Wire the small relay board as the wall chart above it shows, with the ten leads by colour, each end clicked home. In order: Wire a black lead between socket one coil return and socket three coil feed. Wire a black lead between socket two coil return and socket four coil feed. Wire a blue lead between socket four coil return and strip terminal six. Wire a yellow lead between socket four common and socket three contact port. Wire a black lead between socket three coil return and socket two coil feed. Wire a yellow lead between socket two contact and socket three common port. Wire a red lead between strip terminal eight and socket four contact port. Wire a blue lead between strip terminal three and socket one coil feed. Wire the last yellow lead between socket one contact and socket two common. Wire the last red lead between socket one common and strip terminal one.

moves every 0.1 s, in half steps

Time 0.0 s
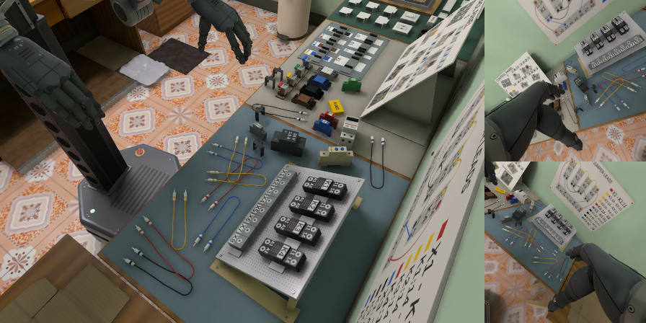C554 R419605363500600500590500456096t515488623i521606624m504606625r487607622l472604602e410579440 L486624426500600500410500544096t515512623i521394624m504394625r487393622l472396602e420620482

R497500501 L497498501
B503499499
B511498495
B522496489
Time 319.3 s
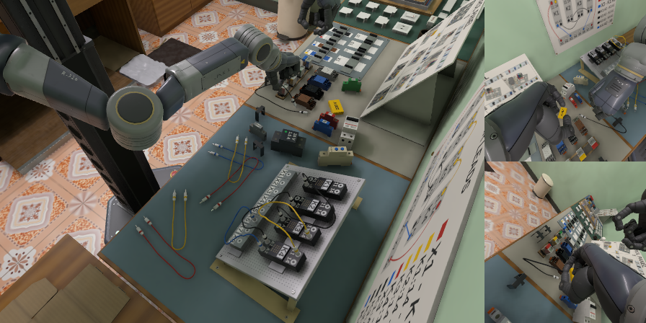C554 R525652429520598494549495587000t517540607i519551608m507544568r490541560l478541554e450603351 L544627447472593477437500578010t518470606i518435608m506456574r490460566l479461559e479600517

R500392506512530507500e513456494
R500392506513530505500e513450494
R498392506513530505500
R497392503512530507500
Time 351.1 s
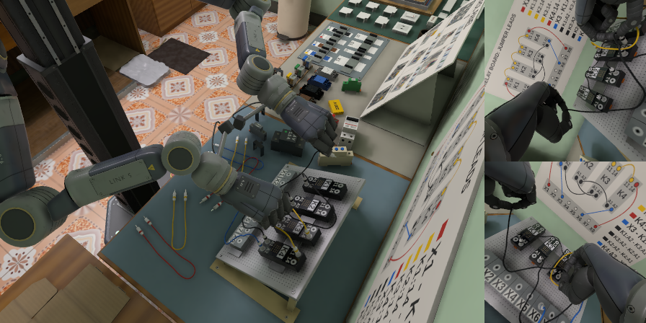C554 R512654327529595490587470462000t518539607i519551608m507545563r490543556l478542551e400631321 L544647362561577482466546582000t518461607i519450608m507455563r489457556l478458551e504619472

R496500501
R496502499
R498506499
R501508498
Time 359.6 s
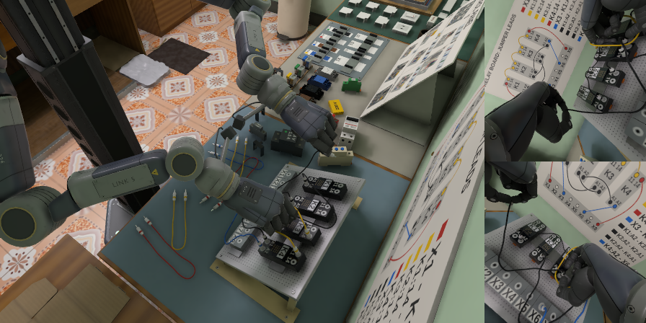C554 R513657326528595490587470462009t517530606i518564608m506543573r490540565l478540559e400631321 L544647362561577482466546582000t518461607i519450608m507455563r489457556l478458551e504619472

R496498501i500501500 L496496501
R486486491t500499500l501499501 L487486500497502508500e510486502
R476474483 L475472499493502514500e513480505
R466464483499500496500 L465460498490502522500
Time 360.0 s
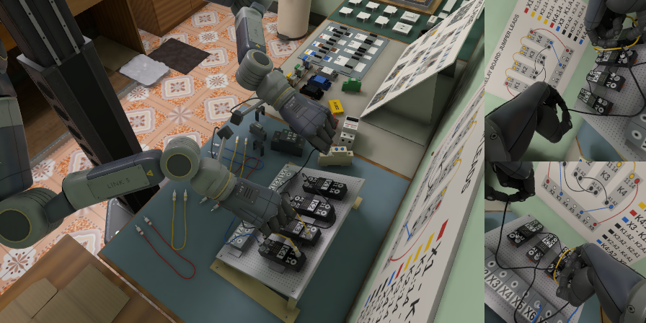C554 R511655324529595490587470462010t517529606i518565608m506543574r490540566l479539560e398631320 L541644361557580480464546581000t518461607i519450608m507455563r489457556l478458551e505617472

R453464489499498491500 L455454494489502526500
R432468493497498486500 L449460488486504527500
R415476495496498482500e399534533 L447472481485504529500
R412502490497496480500 L446486472487504531500
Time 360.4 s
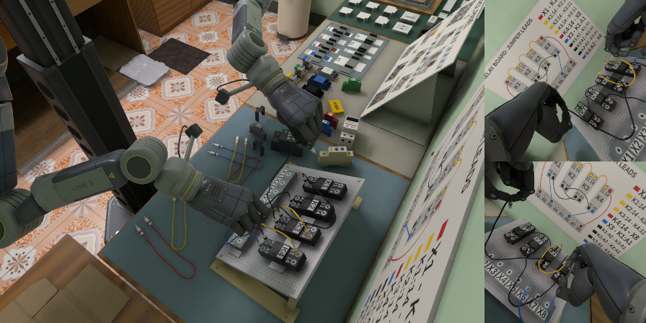C554 R497648322538592489584460464010t517529606i518565608m506543574r490540566l479539560e381636324 L531637358539587470457546577000t518461607i519450608m507455563r489457556l478458551e507615472

R423526483498496482500e389522553 L448498466487504529500e498512476
R442532485498498487500e416506538 L458516463485504529500e493520478
R459524489499500491500 L472530465485502529500e487524483
R479512494 L489544471485502529500e484524490
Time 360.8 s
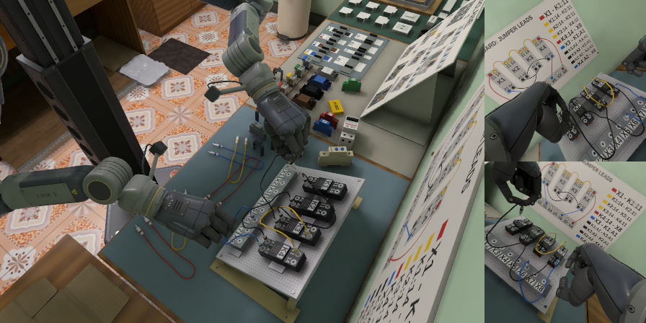C554 R485653319549587488580450466010t517529606i518565608m506543574r490540566l479539560e362639334 L521639350519590460448544574000t518461607i519450608m507455563r489457556l478458551e505619468

L503552475486502527500
L509550482491502520500
L507540486493502512500
L508534490
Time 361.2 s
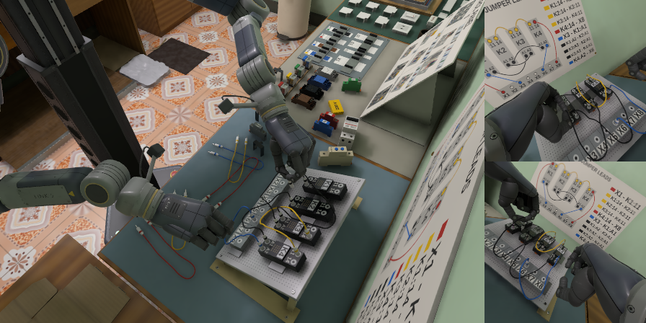C554 R484653319549587488580450466010t517529606i518565608m506543574r490540566l479539560e361639334 L522650345504588453443540571000t518461607i519450608m507455563r489457556l478458551e503623467

R497500501 L509530493
L506516496500500500500
L502504501
hold
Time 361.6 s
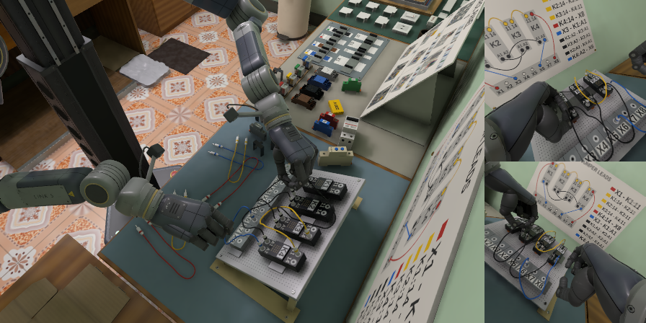C554 R484653319549587488580451466010t517529606i518565608m506543574r490540566l479539560e361639334 L523654344503588453443540571000t518461607i519450608m507455563r489457556l478458551e502624465

hold
hold
hold
hold
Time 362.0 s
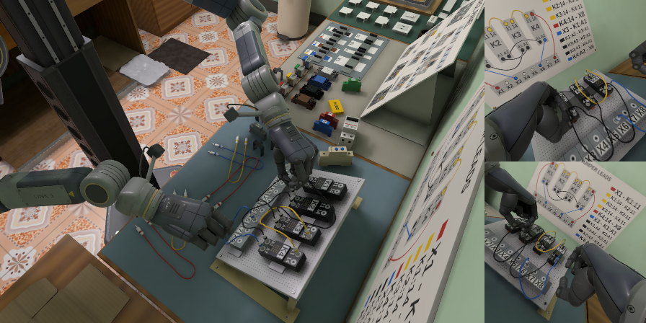C554 R484653319548587488580451466010t517529606i518565608m506543574r490540566l479539560e361639334 L523654344503588453443540571000t518461607i519450608m507455563r489457556l478458551e502624466

hold
hold
L500498500492504499500
L502498501485506499500
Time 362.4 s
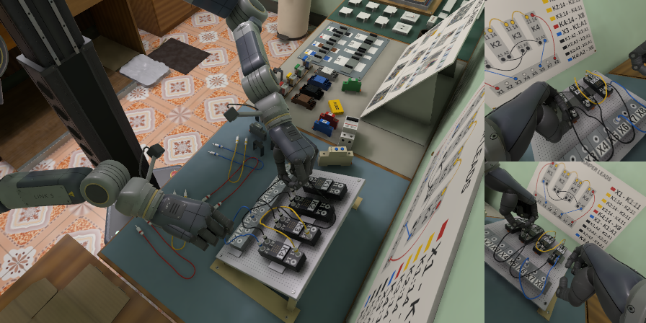C554 R484653319548587488580451466010t517529606i518565608m506543574r490540566l479539560e361639334 L523654344503587451444542571000t518461607i519450608m507455563r489457556l478458551e501624466

hold
hold
L499498502498500499500
hold
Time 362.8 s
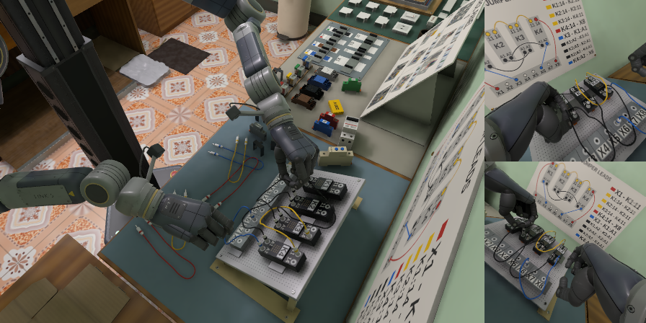C554 R484653319548587488580451466010t517529606i518565608m506543574r490540566l479539560e361639334 L523654344502585447445545570000t518461607i519450608m507455563r489457556l478458551e500625468

hold
hold
L500502500
hold
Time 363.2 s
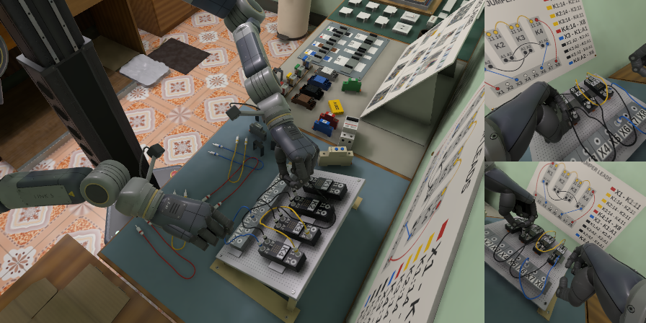C554 R484653319548587488580451466010t517529606i518565608m506543574r490540566l479539560e361639334 L524654344502584447445546570000t518461607i519450608m507455563r489457556l478458551e500625468

L500504500
L502504501
L503506499
L503508499
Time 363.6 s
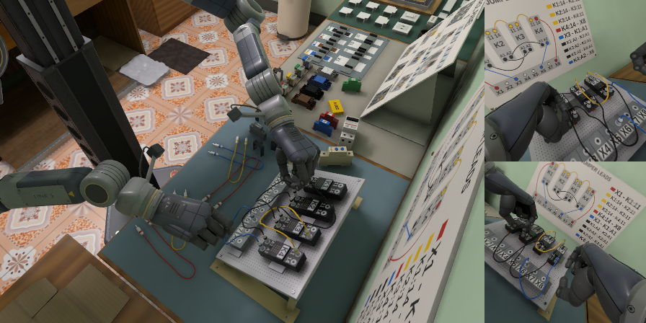C554 R484653319549587488580451466010t517529606i518565608m506543574r490540566l479539560e361639334 L524655343503584446445546570000t518461607i519450608m507455563r489457556l478458551e500625467

hold
hold
hold
hold
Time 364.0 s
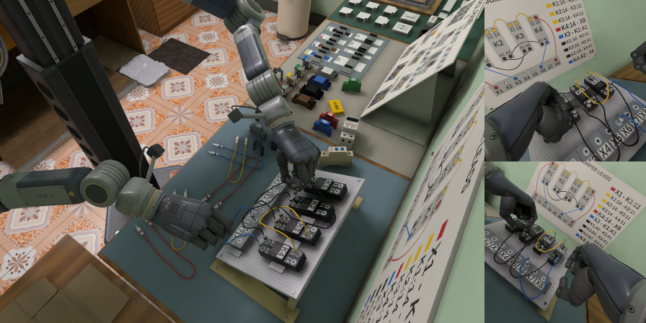C554 R484653319549587488580451466010t517529606i518565608m506543574r490540566l479539560e361639334 L524655343503584446445546570000t518461607i519450608m507455563r489457556l478458551e500626467

hold
L498506506t501485491i503514490
L498508510t502483489i504516488
L500510506
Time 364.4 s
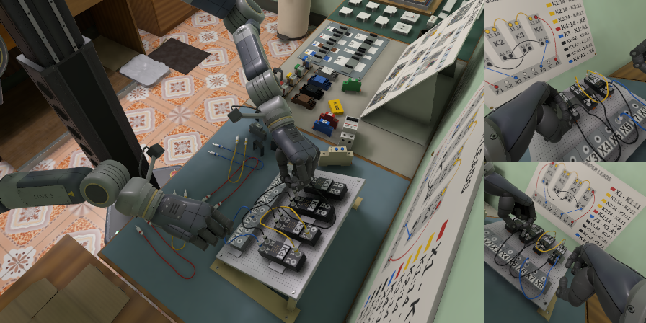C554 R484653319549587488580451466010t517529606i518565608m506543574r490540566l479539560e361639334 L524656344503584446445546570000t518461607i519450608m507455563r489457556l478458551e500626468

L501512503
L503514499
L505518498
L505520498
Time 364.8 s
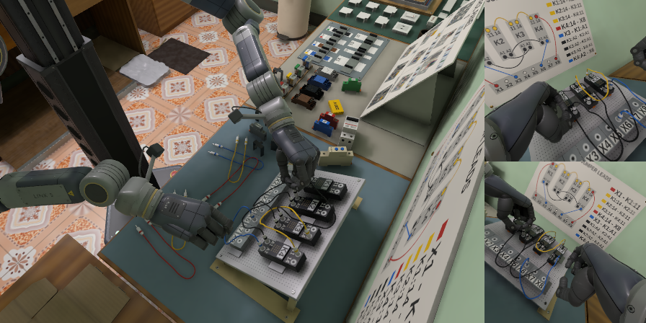C554 R484653319549587488580450466010t517529606i518565608m506543574r490540566l479539560e361639334 L525657344503584446445546569000t518461606i519450607m507455563r489457556l478458551e499626468

L505520498
L507518498
Lt501485491i503514491
L506518496t500488493i502511493m500500501l501500501
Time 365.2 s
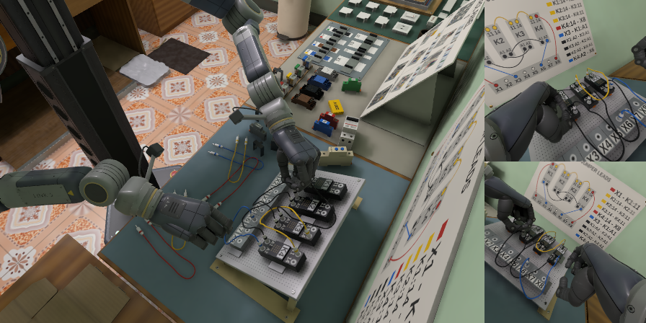C554 R484653319549587488580450466010t517529606i518565608m506543574r490540566l479539560e361639334 L525657344503584445445547569000t519461605i520450606m507455563r489457556l478458551e500626468

L502518494t500491496i502509496m500500502r500500501
L501520498t500494498i501506498m500501503r500501502l501501502
L501520503m500501503r500501503l501501503
L503516503t500492497i501506497m500501503
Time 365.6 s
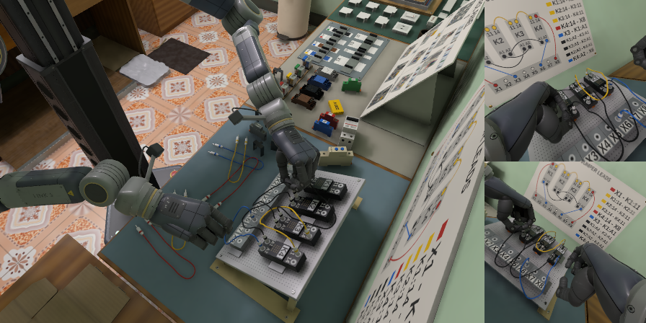C554 R484653319549587488580450466010t517529606i518565608m506543574r490540566l479539560e361639334 L524657344503584446445547569000t519462605i520451606m507456565r490458558l478459553e499627468

L504512499i501507497r500500502
L503510497t500491496i501508496
Lt500490496
Li501509495
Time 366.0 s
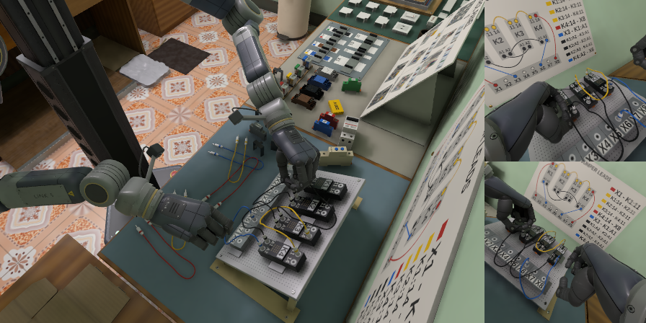C554 R484653319549587488580450466010t517529606i518565608m506543574r490540566l479539560e361639334 L525657344502584446445546569000t519462606i520450607m507456567r490458560l479459554e499626467

Lt500489495r500500499
Li502510494m500499499l500500499
Lt501488494
Li502511494r500500499
L504512499t501487493i503511493m500500499
L505512498t500488494i502510494
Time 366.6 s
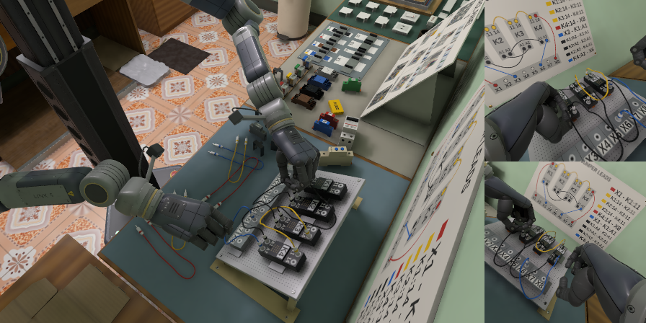C554 R484653319549587488580450466010t517529606i518565608m506543574r490540566l479539560e361639334 L525657344502584446445546569000t519461605i520450607m507456566r490458559l478459553e499626467

L508512495t500491496i501507496
L508516495t500495498i501505498m500500501r500500501l501500501
L508522496t499495499i500504499m500500503r500501502l501501502
L507528498r500501503
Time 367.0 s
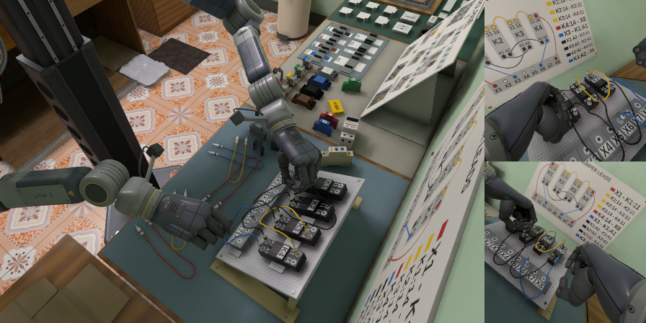C554 R484653319549587488580450466010t517529606i518565608m506543574r490540566l479539560e361639334 L525657343503584445445547569000t519462605i520450606m507456567r490458560l479460554e500626467

L509532499m500501503l500501502
L510536497
L510540495r500500501
L510538495
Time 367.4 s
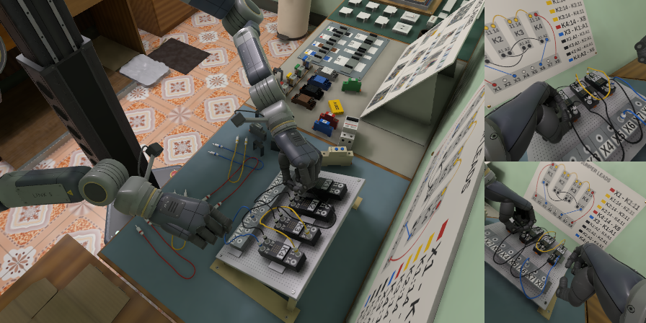C554 R483653319549586488580450466010t517529606i518565608m506543574r490540566l479539560e361639334 L526658343503583445445547569000t518462605i520450606m507457569r490459562l478461556e500626466

L512540496
L514540497
hold
L513540494
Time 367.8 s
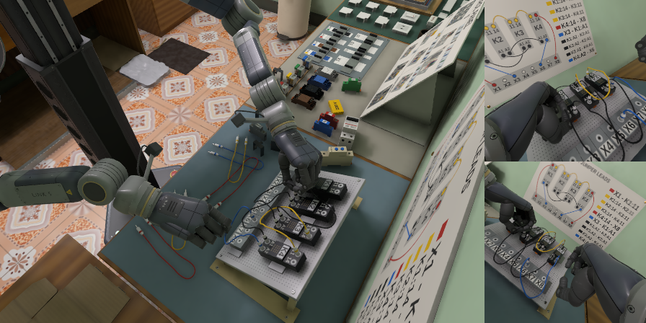C554 R483653319549586488580450466010t517529606i518565608m506543574r490540566l479539560e361639334 L526659343503583444446548569000t519462604i520450605m507457570r490459562l478461556e500626466

L511540493
L510540497
L509540499
L509532499
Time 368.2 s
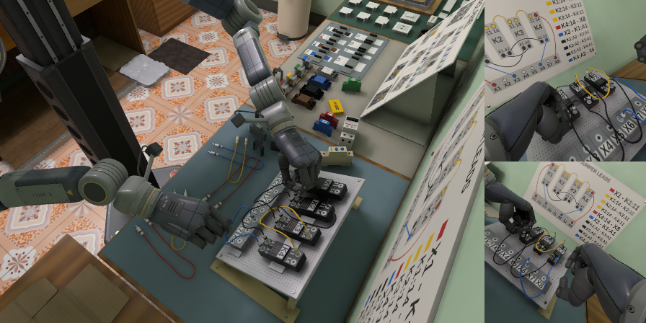C554 R483653319549586488580450466010t517529606i518565608m506543574r490540566l479539560e361639334 L526659343503583445446548569000t519462604i520450605m507457570r490459562l478461556e499627466

L506524500
L503516499e503498497
L503510499e506496496
L501508498e501500496
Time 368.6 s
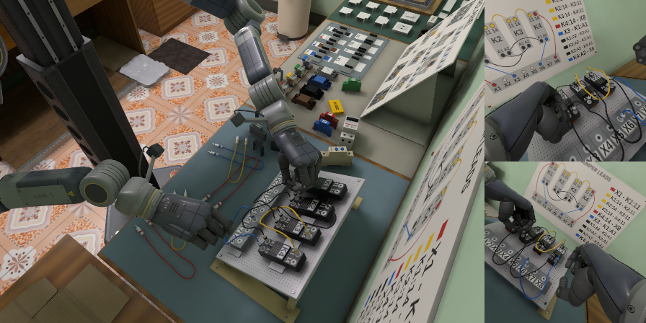C554 R484653319549587488580451466010t517529606i518565608m506543574r490540566l479539560e361639333 L526658343502584446445546570000t518462606i520450606m507457570r490459562l478461556e500626467

Le498502495
hold
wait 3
Li501504498
hold
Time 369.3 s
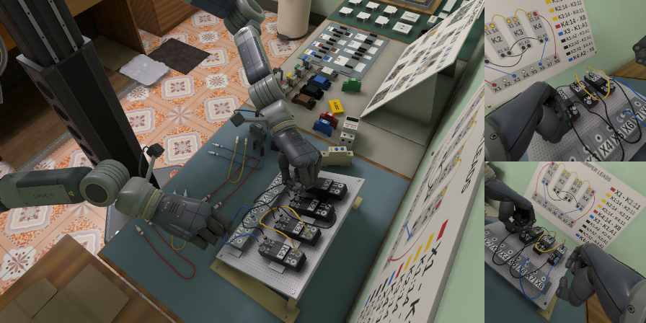C554 R484653319549587488580450466010t517529606i518565608m506543574r490540566l479539560e361639334 L526658343502584446445546569000t518462606i520450607m507457570r490459562l478461556e500625467

hold
hold
hold
L500502500
L497494501
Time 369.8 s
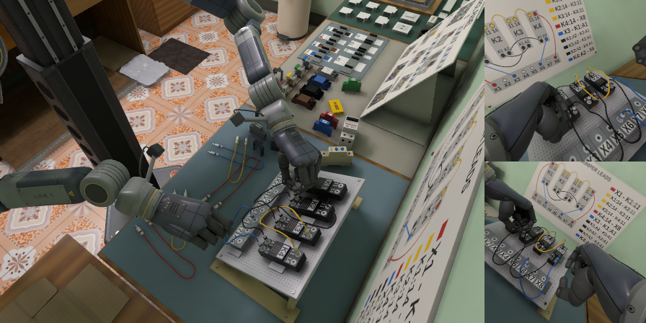C554 R484653319549587488580451466010t517529606i518565608m506543574r490540566l479539560e361639334 L525658343502584446445546570000t518462606i520450607m507457570r490459562l478461556e500625467

L497494501t499498499i499500499m500500502r500500501l501500501
Lt499504499i498492500m499500503r500500502l501500502
Lt499508500i498487501m499500504r500501503
Li498487501r500501503l500500502
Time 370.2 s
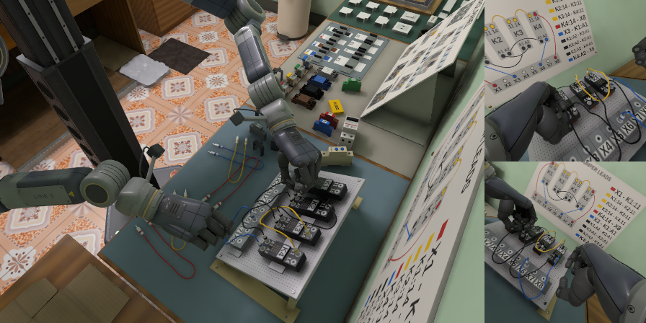C554 R484653319548587488580451466010t517529606i518565608m506543574r490540566l479539560e361639334 L525657343503584447445546570003t517466606i518441608m506457573r490460564l479461558e500625467

Lt500507501i499493501r500500502l500500502
Lt500502500r500500501
hold
L499498504t500501500i500499500
L505490515t500501500
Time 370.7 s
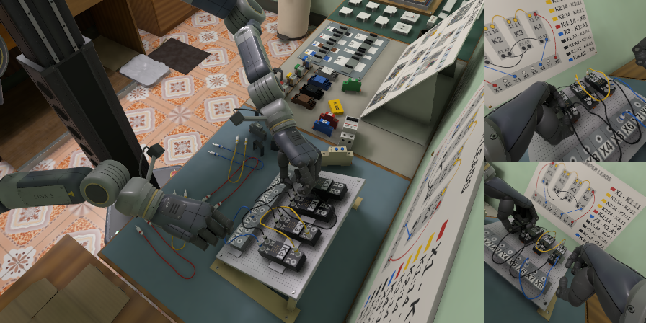C554 R484653319548587488580451466010t517529606i518565608m506543574r490540566l479539560e361639334 L525657343502584447445546570009t517470606i518436608m506457574r490460566l479461560e500625467

L514478526
L516466533
L510458538
L501444545
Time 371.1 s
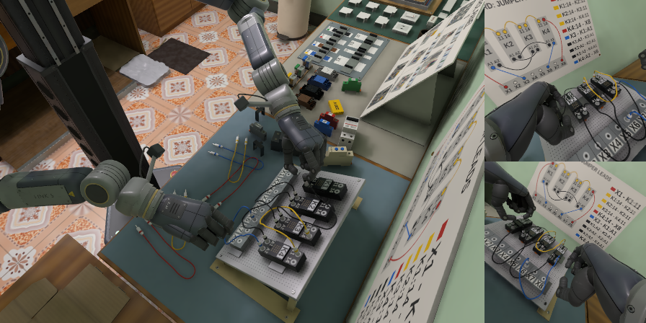C554 R484653319548587488580451466010t517529606i518565608m506543574r490540566l479539560e361639334 L528651350503584446445546569010t517471606i518435608m506457574r490460566l479461560e503620474

L494432551
L493430549
L493438542
L495454532
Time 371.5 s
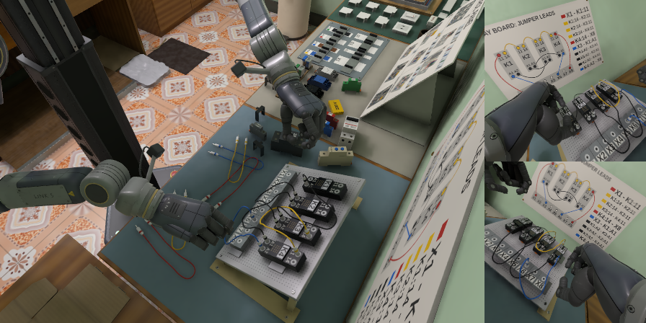C554 R484653319549587488580451466010t517529606i518565608m506543574r490540566l479539560e361639334 L527637360503584446445546569010t517471606i518435608m506457574r490460566l479461560e505610484

L498468523e510462520
L498484512e509472512
Le504490501
hold
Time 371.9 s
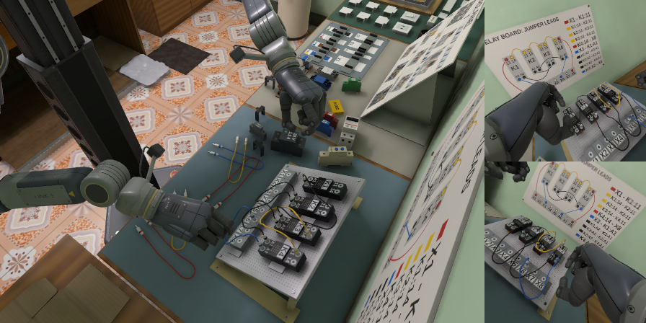C554 R484653319548587488580451466010t517529606i518565608m506543574r490540566l479539560e361639334 L527633363503584446445546570010t517471606i518435608m506457574r490460566l479461560e506605487

hold
R488498510505498504500 L485512505506496502500t500499500
R477496522512496509500 L469528510514490503500t500496499i500504498r500500499l500500499
R467496533518496515500 L452540515519486505500t500498500i500502500r500500501l501500500
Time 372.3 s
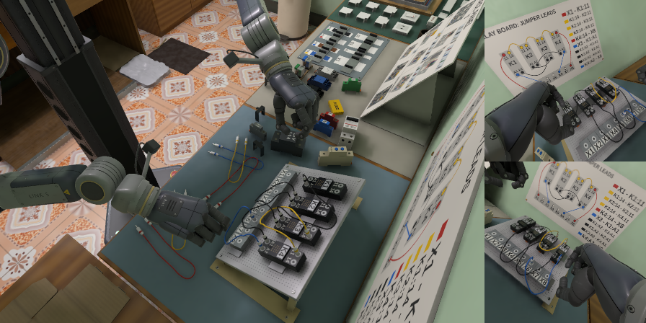C554 R481653322545589494583456464010t517529606i518565608m506543574r490540566l479539560e360637332 L523637364503588452440540570007t517469606i518437607m506457574r490460565l479461559e505609486

R462496541523494519500 L443544518523484506500t501495498i501506498m500500499r500500499l500500499
R458496546527494520500 L436544519526482505500t500500501i500500501m500499501r500500501l500500501
R456494546527494520500 L432540522526480505500t501497499i501504498m500499499r500500499l500500499
R456494546526494522500 L432538522525480507500t500502501i500498501m500500501r500500501l500500501e498528459
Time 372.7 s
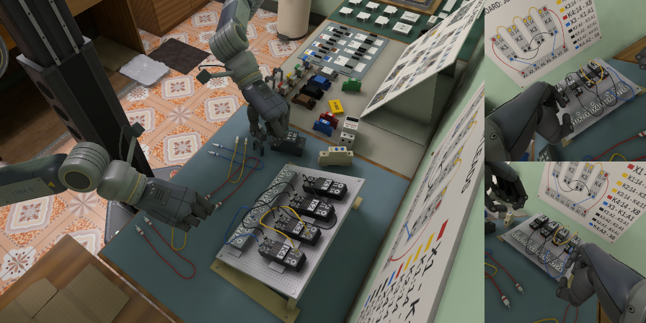C554 R471652332531594513589476462010t517529606i518565608m506543574r490540566l479539560e357632326 L509646369504595470429525566004t518466606i518439607m506456573r490460566l479461559e501619480

R456496546526494522500 L437542522525480507500e502522452
R462498541525494520500 L444550518526482505500i499498501m500500501
R466498535521494518500 L452558515526482505500
R475496527517496512500 L462562512525482507500
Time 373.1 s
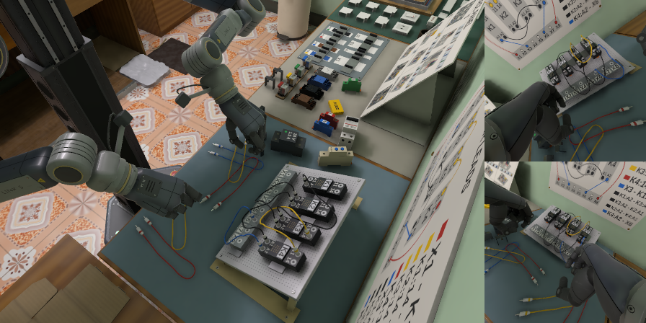C554 R463652341516594530593496463010t517529606i518565608m506543574r490540566l479539560e356628322 L498658373503599488420509559006t518468606i518438608m506457574r490460566l478461560e501624470

R482498519510498508500 L471560509521484506500
L481548506518488504500e495512466
L485534505512492502500
R499498502 L492516504
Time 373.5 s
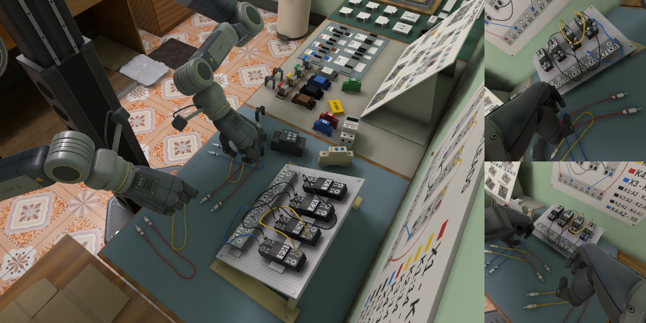C554 R461652343514593533593499463010t517529606i518565608m506543574r490540566l479539560e355628322 L494668375501600499415501552006t518468606i518438608m506457574r490460566l478461560e499628463

L497504503502500501500
hold
R499500502
L500502500
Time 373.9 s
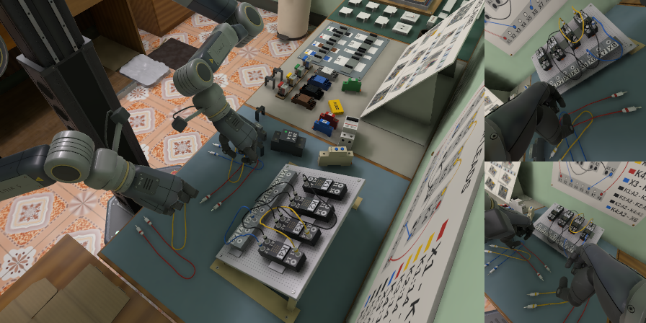C554 R461652343514593533593499463010t517529606i518565608m506543574r490540566l479539560e355628322 L494668375500600500415500553006t518468606i518438608m506457574r490460566l478461560e499628462

L500520500t500497499i501503499m500500499r500500498l501500499
L500538500t500499500i500501500m500500501r500500499
L502550501t500498499i500502499m500500499
L502552501t500497499i500503499m500500497r500500497l500500497e492508505
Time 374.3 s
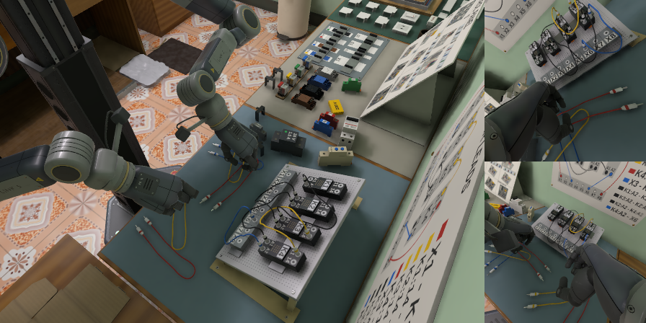C554 R461652343514593533593499463010t517529606i518565608m506543574r490540566l479539560e355628322 L494677375500600500415500553004t518467606i518439607m506457574r490460565l479461559e497630464

L502546501t499500500i500501500m500499500r500500501l500500501e494506504
L500536500t500498499i500503499m500500499r500500499l500500499e493506502
L499526502t500502501i500498501m500500502r500500502l500500502e495504502
L499516502m500500502
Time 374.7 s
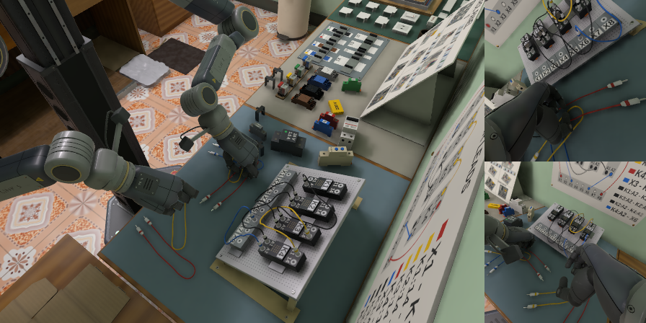C554 R461652343514593533593499463010t517529606i518565608m506543574r490540566l479539560e355628322 L495684375500600500415500553002t518466605i518440607m506457573r490460565l479461559e496631464

L499514502m500500502
L499512502
L499508502
hold
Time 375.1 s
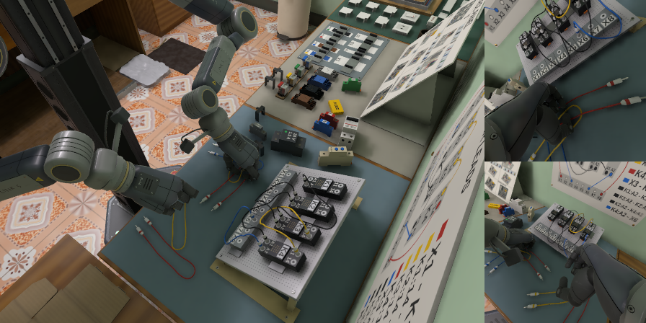C554 R461652343514593533593499463010t517529606i518565608m506543574r490540566l479539560e355628322 L495686374501600499415501553004t518467606i519439607m506457574r490460566l479461560e495632465

Li499500501
Lt500496500i500503501
Lt500495500i500504501
hold
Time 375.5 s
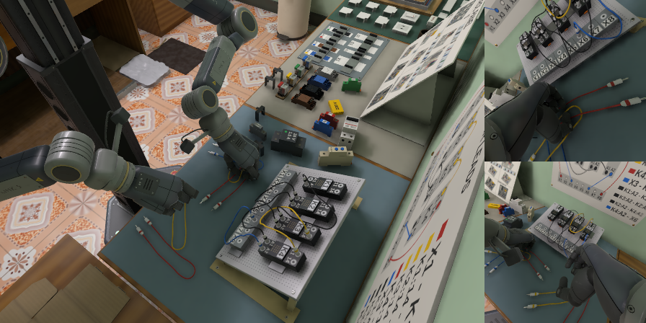C554 R461652343514593533593499463010t517529606i518565608m506543574r490540566l479539560e355628322 L495686374501600499415501553000t518464606i518441607m506457574r490460566l479461560e495632465

Li500499500
hold
Lt500499500
Lt500499500
Lt500499500i500499501
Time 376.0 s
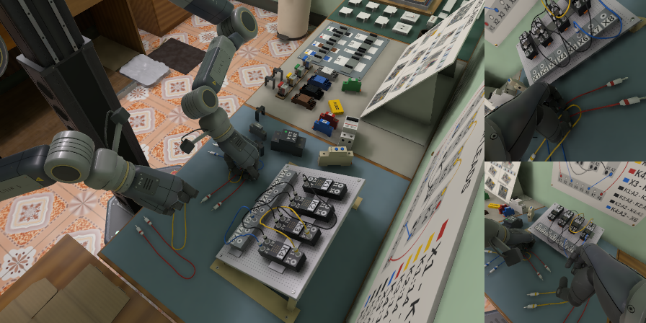C554 R461652343514593533593499463010t517529606i518565608m506543574r490540566l479539560e355628322 L495686374501600499415501553000t518462606i518440607m506457574r490460566l479461560e495632465

Lt500497500
hold
Li499499501
Lt499497500
